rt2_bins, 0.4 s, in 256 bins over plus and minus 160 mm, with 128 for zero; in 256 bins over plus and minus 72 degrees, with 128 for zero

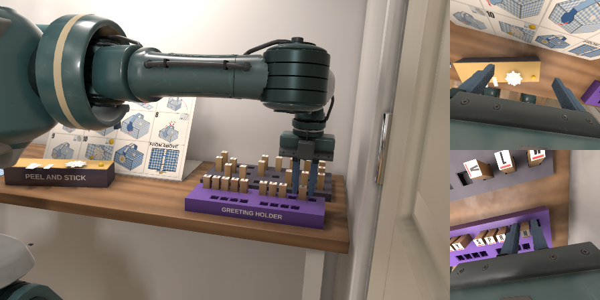R 303 -553 52, 0 0 -100, -1 -100 0, 23. L 356 -26 148, -1 0 -100, 0 -100 0, 110. Base. Camera -530 -570 353, 94 22 -26, 23 -97 3

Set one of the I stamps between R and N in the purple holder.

0 128 128 134 128 128 128 190 128 128 128 128 128 128 0 128 128 128
